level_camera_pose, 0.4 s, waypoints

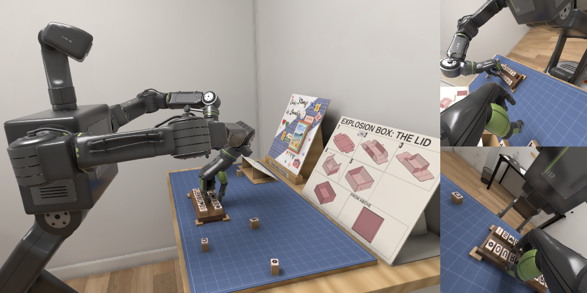R -46 401 883, -1 100 1, -98 -1 -21, 8, tips 16 30 124, 15 62 125, 7 44 67, -10 42 60, -21 41 54. L -71 331 1165, 0 100 0, 10 1 100, 22, tips 15 -21 124, 15 -73 126, 7 -44 74, -10 -41 66, -21 -39 59. Base. Camera 456, -2 26 97, 100 7 0
R488600471499600501402499479008t500500500i500500500m500500500r500500500l500500500 L482583541500600500510501600022t500500500i500500500m500500500r500500500l500500500 B500500500

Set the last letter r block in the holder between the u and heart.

R488601471499600501402499479000t500503499i500497499m500500497r500501497l500501499 L482583541500600500510500600022t500501500i500499500
